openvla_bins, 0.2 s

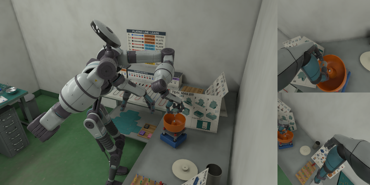R -9 79 961, 4 86 51, 99 2 -11, 119, tips 21 -14 152, 30 130 154, 6 130 155. L 266 151 1442, 5 90 43, -99 11 -12, 14, tips 25 -33 134, 26 -81 136, 9 -56 78. Base. Camera 1127, -3 -86 -51

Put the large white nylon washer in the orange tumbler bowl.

128 128 128 128 128 128 255 128 128 128 128 128 128 128 128 128 128 131 131 128 129 128 0 128 128 128 128 128 128 128 128 128 128 128 128
